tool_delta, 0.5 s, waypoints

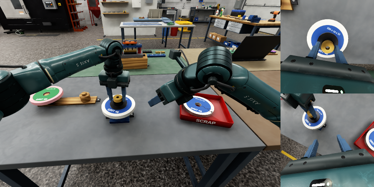R 66 270 342, -40 78 48, 77 0 63, 62. L -99 339 435, 0 100 0, 99 0 -11, 47. Base. Head -4 36. Camera 1314, 0 59 81, 100 0 0

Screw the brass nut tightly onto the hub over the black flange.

R500500500 L500500500500501364500 B500500500 E499500
